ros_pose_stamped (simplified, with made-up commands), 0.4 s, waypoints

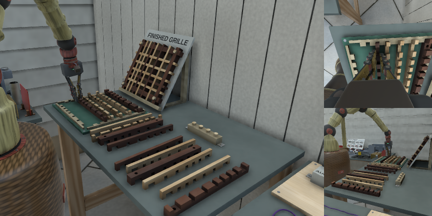R 258 654 898, 8 4 -100, 93 36 9, 11. Base. Camera 277 -703 1386, 28 88 -39, 96 -29 2
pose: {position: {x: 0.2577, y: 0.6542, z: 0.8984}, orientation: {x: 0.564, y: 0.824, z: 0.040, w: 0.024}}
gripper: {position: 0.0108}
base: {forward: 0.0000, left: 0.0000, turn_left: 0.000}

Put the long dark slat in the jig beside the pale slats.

pose: {position: {x: 0.2601, y: 0.6565, z: 0.8922}, orientation: {x: 0.565, y: 0.825, z: 0.000, w: 0.001}}
gripper: {position: 0.0258}
base: {forward: 0.0000, left: -0.0002, turn_left: 0.000}
